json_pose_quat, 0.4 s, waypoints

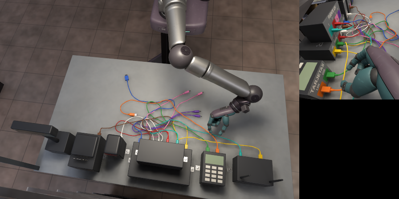R 618 283 898, 72 -2 -69, -12 -99 -9, 15, tips 15 26 124, 15 68 125, 6 43 74, -10 41 65, -22 39 59. Base. Camera 942 98 1950, -38 -13 -91, -17 98 -7
{"arm": {"position": [0.618, 0.283, 0.898], "rotation": [0.018, -0.916, 0.072, -0.393], "gripper": 0.015, "thumb": [0.015, 0.026, 0.124], "index": [0.015, 0.068, 0.125], "middle": [0.006, 0.043, 0.074], "ring": [-0.010, 0.041, 0.065], "little": [-0.022, 0.039, 0.059]}, "base": [0.000, 0.000, 0.000]}

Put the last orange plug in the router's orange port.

{"arm": {"position": [0.579, 0.127, 0.913], "rotation": [0.093, -0.906, -0.159, -0.380], "thumb": [0.014, 0.026, 0.124], "middle": [0.006, 0.044, 0.074], "ring": [-0.010, 0.040, 0.066], "little": [-0.021, 0.039, 0.059]}}
